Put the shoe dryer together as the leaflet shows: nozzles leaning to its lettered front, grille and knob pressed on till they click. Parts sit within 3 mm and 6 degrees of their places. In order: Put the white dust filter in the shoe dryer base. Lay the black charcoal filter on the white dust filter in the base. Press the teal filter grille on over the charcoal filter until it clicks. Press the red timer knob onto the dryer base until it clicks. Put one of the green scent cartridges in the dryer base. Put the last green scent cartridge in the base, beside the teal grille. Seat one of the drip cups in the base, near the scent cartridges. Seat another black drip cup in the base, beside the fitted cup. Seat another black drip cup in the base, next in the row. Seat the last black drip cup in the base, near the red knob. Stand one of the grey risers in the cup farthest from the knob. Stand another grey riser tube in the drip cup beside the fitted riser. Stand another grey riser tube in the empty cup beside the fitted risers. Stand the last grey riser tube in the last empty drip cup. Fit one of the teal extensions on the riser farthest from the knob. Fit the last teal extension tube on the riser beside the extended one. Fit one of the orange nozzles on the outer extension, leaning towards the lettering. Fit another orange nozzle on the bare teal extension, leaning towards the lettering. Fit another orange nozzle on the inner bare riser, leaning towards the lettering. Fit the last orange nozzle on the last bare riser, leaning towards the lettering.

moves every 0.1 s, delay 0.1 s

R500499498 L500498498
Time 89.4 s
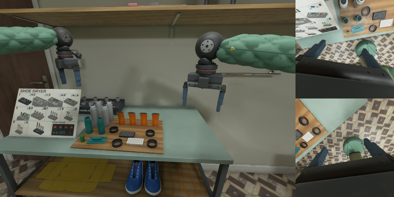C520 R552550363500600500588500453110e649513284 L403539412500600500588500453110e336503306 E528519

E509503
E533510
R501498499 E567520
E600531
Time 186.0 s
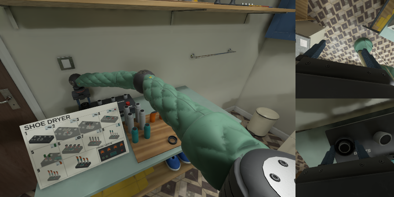C533 R384645449496599509591499542057e501568391 L292534226500600500582500557110e356499117 E465533

R502503499
hold
hold
hold
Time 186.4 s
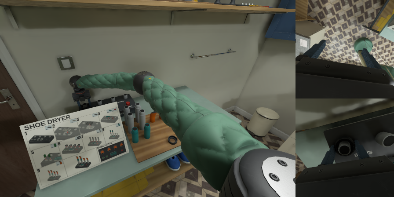C533 R384647449496599510591499542057e500569391 L292534226500600500582500557110e356499117 E465533

R501498500500500500513
hold
hold
hold
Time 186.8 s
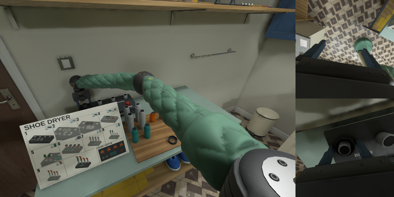C533 R384647449497599510591499542070e500569391 L292534226500600500582500557110e356499117 E465533

R502497499
R502488499
R502476499
R503460499
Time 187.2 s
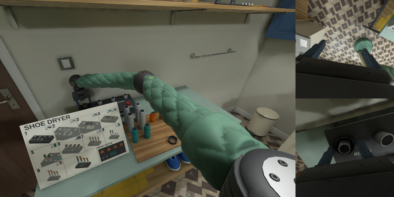C533 R384642448496599510591499542070e501566391 L292534226500600500582500557110e356499117 E465533

R507450497
R513440495
R521437493499500500506
R529441489
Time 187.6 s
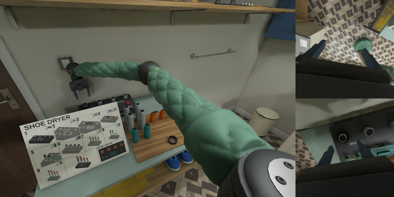C533 R389619446496599510591499542070e510554395 L292534226500600500582500557110e356499117 E465533

R537445486e533473508
R546453482e543475508
R551462479
R556471477
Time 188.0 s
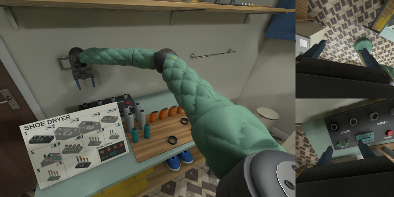C533 R404601440496599510591499542076e525544398 L291534226500600500582500557110e356498117 E465533

R560477475
R562485475499500500500
R564490475
R564495474e557500496
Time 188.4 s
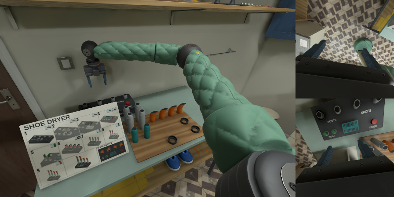C533 R428592429495599510591500542076e552540399 L291534226500600500582500557110e355499117 E465533

R564498474e558500493
R565500473
R565500474
R565501474
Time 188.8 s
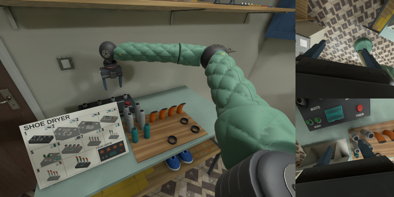C533 R454591418495599510591500542076e579540396 L291534226500600500582500557110e355499118 E465533

R564501474
R563501474e554507479
R565501474e558506474
R564503474
